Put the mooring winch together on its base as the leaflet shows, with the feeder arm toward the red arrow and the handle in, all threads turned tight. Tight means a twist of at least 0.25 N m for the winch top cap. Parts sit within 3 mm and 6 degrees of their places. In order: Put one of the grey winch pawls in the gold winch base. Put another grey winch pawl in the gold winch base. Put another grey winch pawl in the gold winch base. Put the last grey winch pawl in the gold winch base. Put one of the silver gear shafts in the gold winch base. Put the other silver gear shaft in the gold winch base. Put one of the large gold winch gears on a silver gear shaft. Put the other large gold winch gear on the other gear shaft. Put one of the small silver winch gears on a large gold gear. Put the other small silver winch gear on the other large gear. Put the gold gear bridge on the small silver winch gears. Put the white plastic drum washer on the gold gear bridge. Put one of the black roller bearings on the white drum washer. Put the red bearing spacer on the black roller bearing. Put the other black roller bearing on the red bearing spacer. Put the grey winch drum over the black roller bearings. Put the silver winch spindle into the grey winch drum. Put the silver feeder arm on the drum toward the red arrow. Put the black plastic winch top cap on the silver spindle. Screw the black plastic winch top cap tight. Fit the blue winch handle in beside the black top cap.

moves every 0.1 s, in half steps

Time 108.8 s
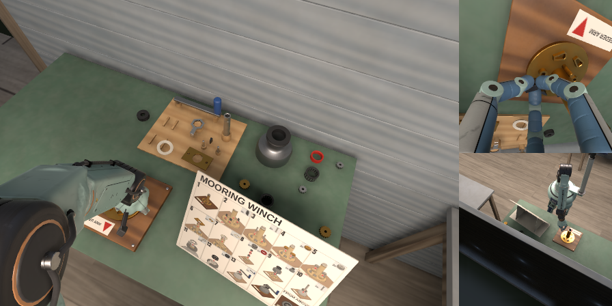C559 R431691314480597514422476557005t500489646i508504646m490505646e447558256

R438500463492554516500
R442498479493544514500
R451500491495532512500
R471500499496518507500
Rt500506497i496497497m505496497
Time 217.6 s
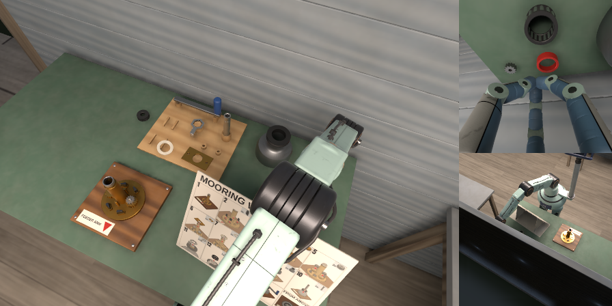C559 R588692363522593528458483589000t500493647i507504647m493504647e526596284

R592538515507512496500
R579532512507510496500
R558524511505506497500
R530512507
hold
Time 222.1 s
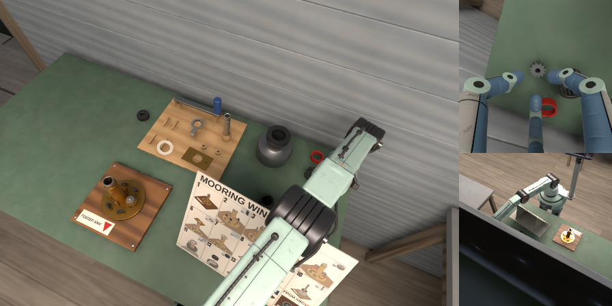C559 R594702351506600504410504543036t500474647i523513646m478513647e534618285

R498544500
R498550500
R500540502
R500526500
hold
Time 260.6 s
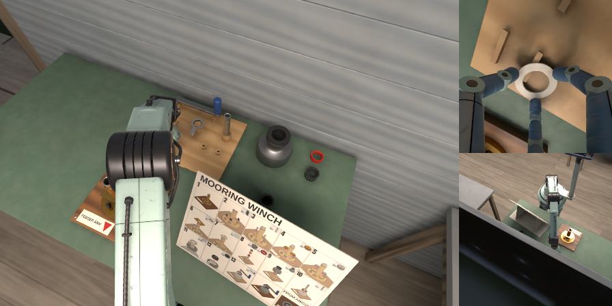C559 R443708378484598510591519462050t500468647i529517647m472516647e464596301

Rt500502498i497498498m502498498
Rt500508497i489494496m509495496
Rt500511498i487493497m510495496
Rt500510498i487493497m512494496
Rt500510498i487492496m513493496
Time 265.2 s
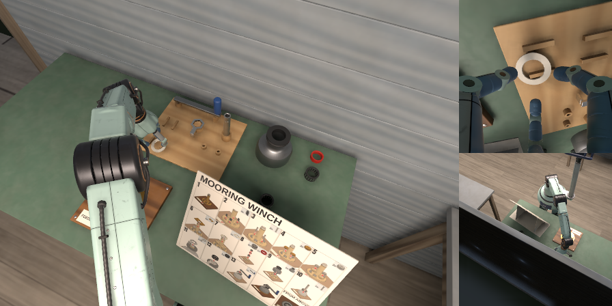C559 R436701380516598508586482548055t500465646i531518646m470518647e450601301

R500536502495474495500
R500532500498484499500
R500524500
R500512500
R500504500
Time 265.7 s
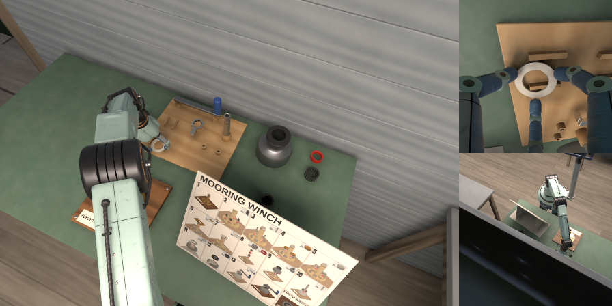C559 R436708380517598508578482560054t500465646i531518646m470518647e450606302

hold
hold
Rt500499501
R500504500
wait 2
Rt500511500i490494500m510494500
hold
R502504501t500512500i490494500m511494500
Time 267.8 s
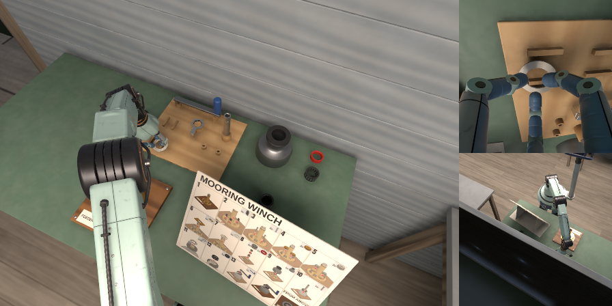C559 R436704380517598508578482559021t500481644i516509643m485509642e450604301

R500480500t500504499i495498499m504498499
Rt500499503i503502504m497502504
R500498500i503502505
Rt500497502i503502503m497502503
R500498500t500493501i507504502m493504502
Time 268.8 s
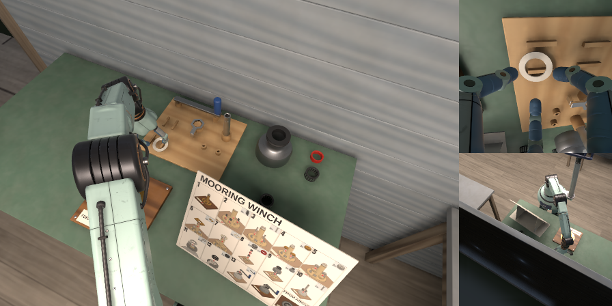C559 R436698380517598508578482559054t500465646i530517646m470517647e450599300

hold
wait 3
R510520506495496512500t500494500i505503500m495503500
R517538512489494521500
R519544512487494524500
R514540509490496519500
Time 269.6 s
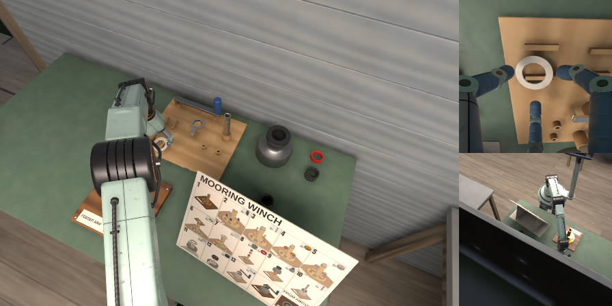C559 R438704382504600502578495563064t500460646i534520646m465520647e455606303

R507534504496498509500
R502526501
R500516500
hold
R500502500500500502500
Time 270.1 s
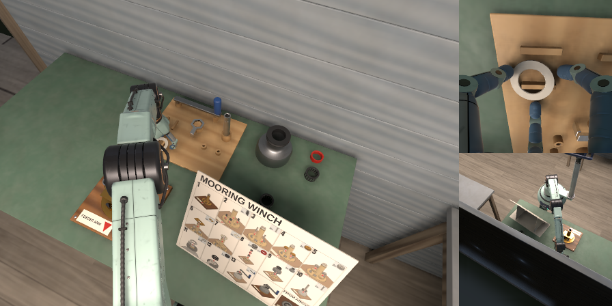C559 R439710382501600500577500563065t500459646i535520646m465520646e456611305

hold
hold
Rt500505500i495497500m505497500
Rt500511500i490494500m510494500
R498504500t500512500i490494500
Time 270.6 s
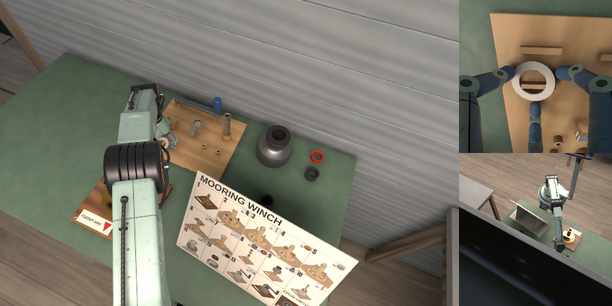C559 R440710382500600500577500563058t500464646i531518646m467519647e457611305

Rt500512500i490494500m510494500
Rt500500499i498499499m503499499
Rt500501498i494497497m507496497
Rt500502498i492495496m509495496
hold
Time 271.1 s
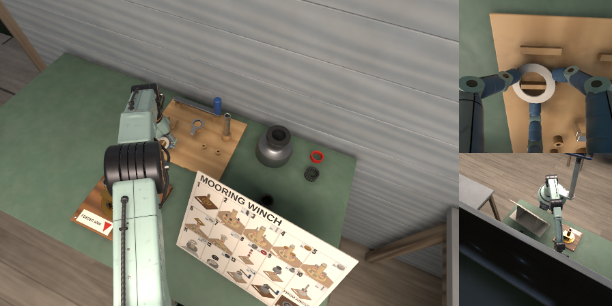C559 R439710383500600500577500563049t500470645i528516646m470516646e457611305

Rm508496498
Rt500504499i494497498m506497499
Rt500505499i496498499
R500500500i496498500m503499500
R500494500t500502501i499499501m501500501
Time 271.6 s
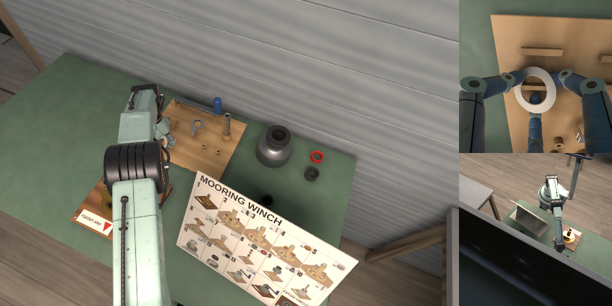C559 R439710382499600500577500563033t500474644i520512644m480512644e457611305

R500488500t500502501i499499501
R500484500t500503500i498499500m501499500
R500484500t500504499i496497499m504498499
R500490500t500501502i501500502m500500502
Rt500499501i501500501m499500501
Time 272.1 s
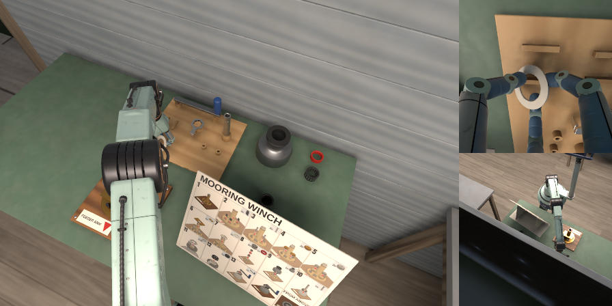C559 R439706382500600500577500563026t500478645i517510644m482511644e457608304

Rt500497502i503502502m497502502
Rt500500501m500500501
R500500500500504500500m500500501
R503500497500518500500t500501500
R505500495500530500500
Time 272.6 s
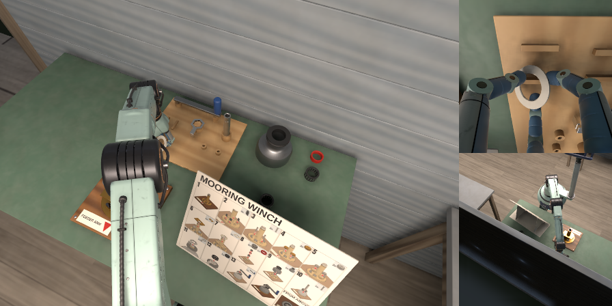C559 R439706382500600500581500559030t500477647i520512646m480512647e457608304

R505500495500534500500
R505502495500534500500
R504500493500534500500
R504500493500534500500
R504500493500534500500
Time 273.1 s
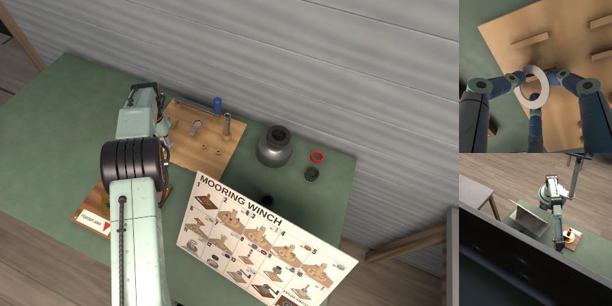C559 R441706380500600500596500530030t500477647i520512646m480512647e458605304

R503500493500534500500
R503500493500532500500
R503500493500532500500
R503500493500534500500
R503500493500530500500
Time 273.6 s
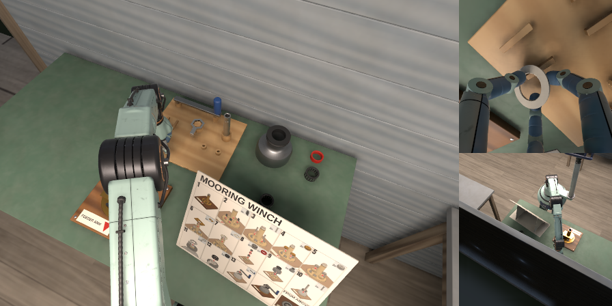C559 R442706379500600500600500497030t500477647i520512646m480512647e458603303

R501500496500516500500
hold
R500500500
hold
Rt500492500i507504500m493504500
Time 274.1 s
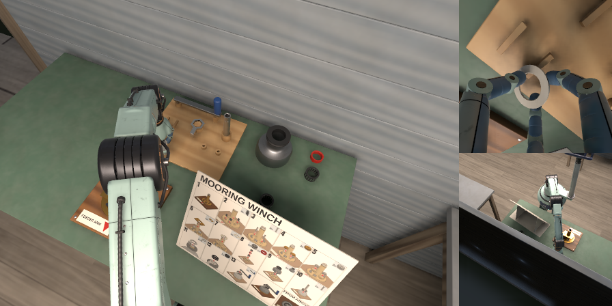C559 R442706378500600500600500490030t500477647i520512646m480512647e458602303

Rt500480500i518510500m483510500
Rt500479500i518510500m482510500
R501502498t500486500
hold
R501500498
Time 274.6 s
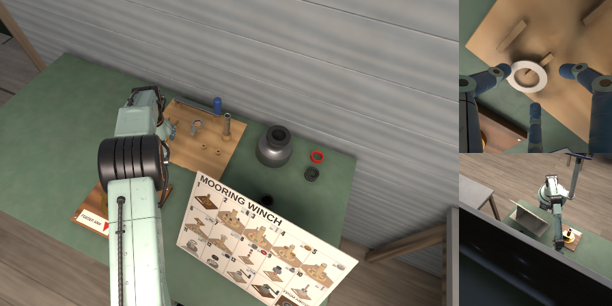C559 R442707378500600500600500490072t500456647i538522646m462522647e458602303

R500500498m499501500
R500502498
R500502498
R501502498
hold
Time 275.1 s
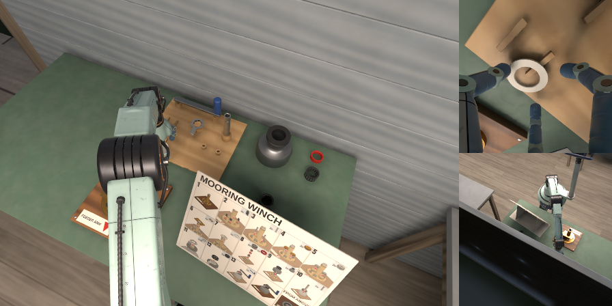C559 R442707377500600500600500490073t500455647i539522646m461522647e458601303

R501502498
hold
R500500498
R500500498
R501502498
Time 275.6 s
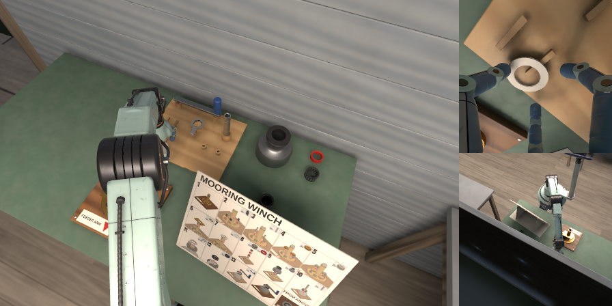C559 R442707377500600500600500490073t500455647i539522646m461522647e458601302

R501502498
hold
hold
R492496500501480504500
R484492500502458508500
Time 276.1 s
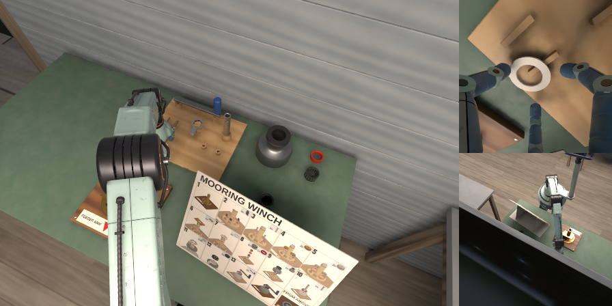C559 R441707376498600501600502501073t500455647i539522646m461522647e459600302

R479490499502450508500
R480490501502448510500
R480492501504450509500
R482492500506450509500
R482492500506450509500
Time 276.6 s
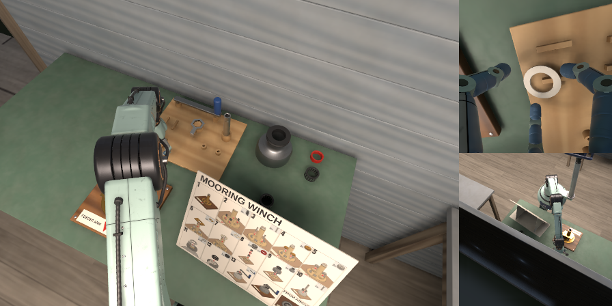C559 R435704376489599502587509548074t500455647i539522646m461522647e458598302

R482492500506450509500
R480492501508450508500
R482494500508452508500
R488506501505466505500
R494520499503482503500
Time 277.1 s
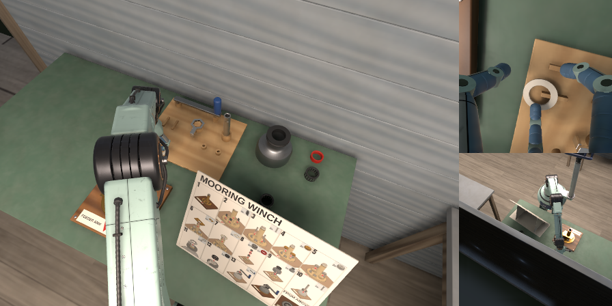C559 R431704376482598502562509578074t500455647i539522646m461522647e458598301

R502522500
R510516498
R516508496
R521502495
R526500496
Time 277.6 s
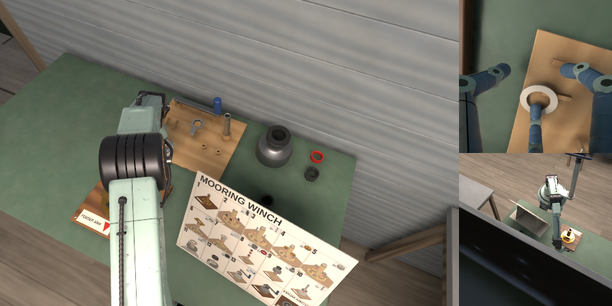C559 R435707376482598502561510579073t500455647i539522646m461522647e460599302

R527500500
R528502504
R528502506
R528500506
R529500508
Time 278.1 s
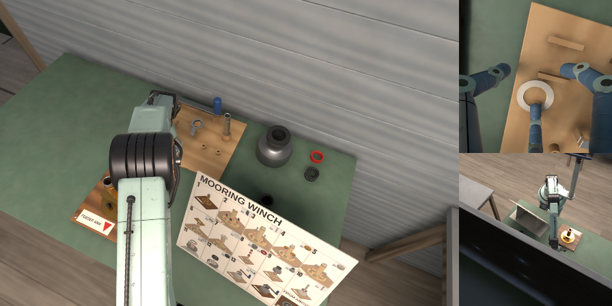C559 R442707377482598502561510579073t500455647i539522646m461522647e464599302

R529498508
R526494506500500498500
R519478502501500494500
R516466496499500488500
R523464493497500478500
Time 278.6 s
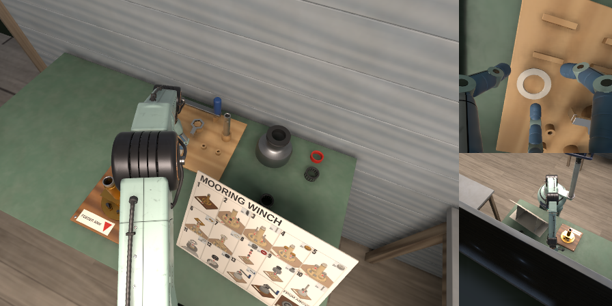C559 R449702377488599502561506579074t500455647i539522646m461522647e466596302

R533472490496500472500
R523484494497500480500
hold
hold
hold
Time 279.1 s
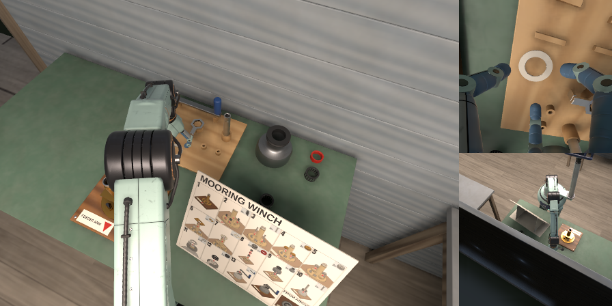C559 R453699376500600500561500579074t500455647i539522646m461522647e464594300

R496526501500500498500t500505500i496498500m504497500
R494550501
R497550503t500505500i496498500m504497500
R498536500t500506500i496498500m505498500
R500520500i496498500m505498500
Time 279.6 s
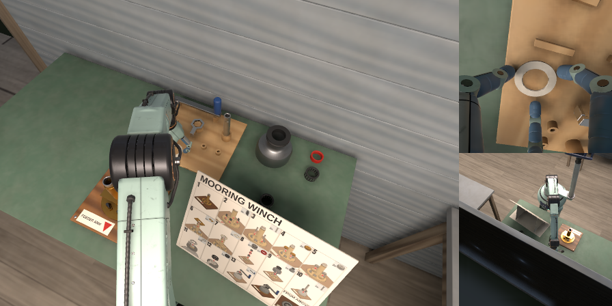C559 R452709376500600499561500579062t500462647i534520647m466519647e463600303

R500506500i496498500m504498500
Rt500504499i496497499m505497499
Rt500508498i492495498m509495498
Rt500509498i490494498m511494497
Rt500506499i493496499m506496499
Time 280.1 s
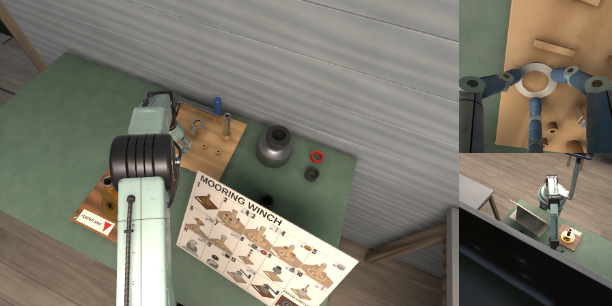C559 R452709376500600500561500579044t500471645i528515645m474515646e463601303

Rt500504500i494497499m506497499
Rt500504499i493497498m507496498
Rt500505498i492496497m508496497
Ri491496497m509495497
hold
R500500500
R500490500
R500478500
R500472500
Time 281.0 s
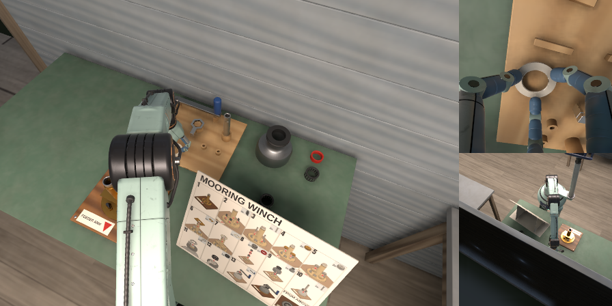C559 R452707376500600500561500579044t500471645i527515646m474515646e464599302

R500476500
R500486500
hold
hold
hold
R488480482500498500500
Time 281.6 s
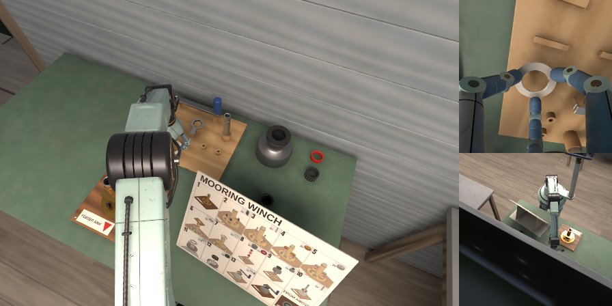C559 R452704376500600500561500579044t500471645i527515646m474515646e464597302

R475458465500496500500
R465442449500492500500
R462436441500490500500
R457432440498490500500
R457430440498492500500
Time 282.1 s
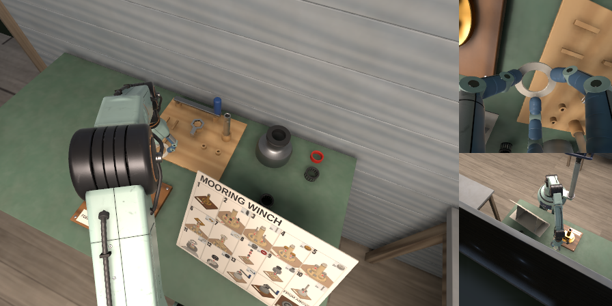C559 R443688363500600501555499583044t500471645i527515646m474515646e460579291

R456430436498492500500
R456430434498490500500
R456432434498490500500
R456436436498490500500
R454440435498490500500
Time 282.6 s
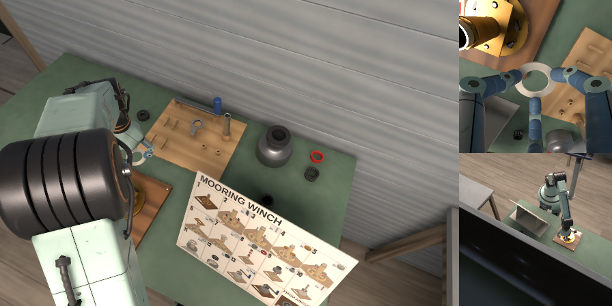C559 R431670345500600501548499588044t500471645i527515646m474515646e458562275

R451444429498490500500
R450460428498490500500
R450480428498490500500
R463508447
R479526470498496500500
